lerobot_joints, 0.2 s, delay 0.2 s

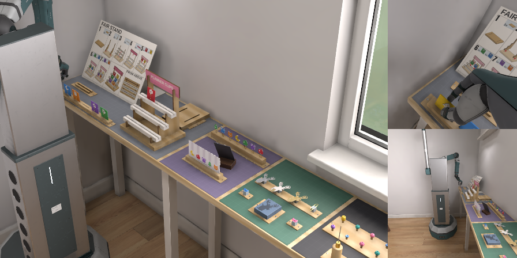R joints 56 65 120 -41 28, 332 -358 883, 26 12 -96, 20 -98 -7, 6, tips 15 31 124, 15 62 126, 6 44 74. Torso joints 850. Base. Camera -2002 890 2245, 62 -57 -54, -67 -74 -1
{"j1.pos": 56.4, "j2.pos": 64.9, "j3.pos": 120.1, "j4.pos": -41.1, "j5.pos": 28.0, "grip.pos": 7, "thumb_x.pos": 15.0, "thumb_y.pos": 31.4, "thumb_z.pos": 124.4, "index_x.pos": 15.3, "index_y.pos": 61.6, "index_z.pos": 125.7, "middle_x.pos": 6.1, "middle_y.pos": 43.7, "middle_z.pos": 74.5, "t1.pos": 849.8, "forward.pos": 0.0, "left.pos": 0.0, "turn_left.pos": 0.0}

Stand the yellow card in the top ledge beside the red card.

{"j1.pos": 56.4, "j2.pos": 64.9, "j3.pos": 120.1, "j4.pos": -41.1, "j5.pos": 28.0, "grip.pos": 0, "thumb_x.pos": 15.1, "thumb_y.pos": 37.7, "thumb_z.pos": 124.4, "index_x.pos": 16.9, "index_y.pos": 52.2, "index_z.pos": 125.7, "middle_x.pos": 6.0, "middle_y.pos": 43.6, "middle_z.pos": 74.0, "t1.pos": 849.8, "forward.pos": 0.1, "left.pos": 0.0, "turn_left.pos": 0.0}
